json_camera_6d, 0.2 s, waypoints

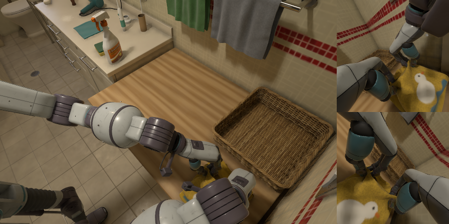R 219 271 623, 23 71 66, 64 -62 45, 4, tips 24 47 152, 30 72 155, 7 71 154. L 133 205 681, 22 71 67, -96 27 3, 1, tips 22 -50 151, 30 -73 154, 5 -71 153. Base. Camera 771, -7 -60 -79
{"right": {"position": [0.219, 0.271, 0.623], "rotation": [-0.731, -0.324, 0.601, 0.644, -0.620, 0.448], "gripper": 0.004, "thumb": [0.024, 0.047, 0.152], "index": [0.030, 0.072, 0.155], "middle": [0.007, 0.071, 0.154]}, "left": {"position": [0.133, 0.205, 0.681], "rotation": [0.159, 0.647, -0.746, -0.963, 0.269, 0.028], "gripper": 0.001, "thumb": [0.022, -0.050, 0.151], "index": [0.030, -0.073, 0.154], "middle": [0.005, -0.071, 0.153]}, "base": [0.000, 0.000, 0.000]}

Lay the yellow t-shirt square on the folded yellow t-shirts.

{"right": {"position": [0.226, 0.271, 0.632], "rotation": [-0.730, -0.323, 0.602, 0.643, -0.622, 0.447], "gripper": 0.000, "thumb": [0.025, 0.077, 0.139], "index": [0.029, 0.048, 0.145], "middle": [0.006, 0.061, 0.150]}, "left": {"position": [0.139, 0.205, 0.691], "rotation": [0.160, 0.647, -0.746, -0.963, 0.270, 0.028], "gripper": 0.000, "thumb": [0.025, -0.077, 0.139], "index": [0.029, -0.051, 0.145], "middle": [0.006, -0.063, 0.149]}, "base": [0.000, 0.000, 0.000]}
